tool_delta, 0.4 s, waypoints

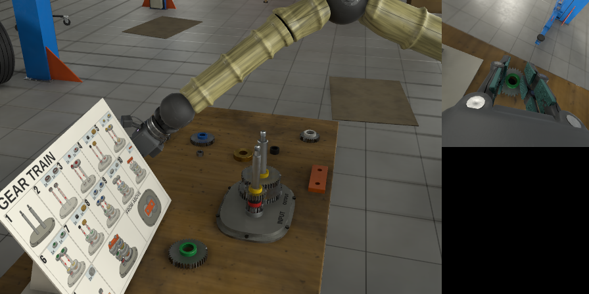R -270 644 1080, -72 69 5, 8 1 100, 31. Base. Camera 688, 0 48 88, 100 -1 0

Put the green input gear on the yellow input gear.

R511499489499500501486
